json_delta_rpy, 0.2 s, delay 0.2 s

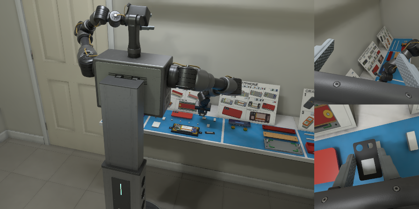R 624 -322 62, 52 2 -85, 2 -100 -1, 40. L 407 27 735, 46 -88 -7, -82 -39 -42, 110. Base. Camera -1124 -441 1033, 85 23 -47, 28 -96 3

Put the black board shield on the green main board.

{"right": {"position": {"x": -38.0, "y": 29.7, "z": 0.3}, "rotation": {"roll": -0.4, "pitch": 0.2, "yaw": -0.1}, "grip": 0.32}}
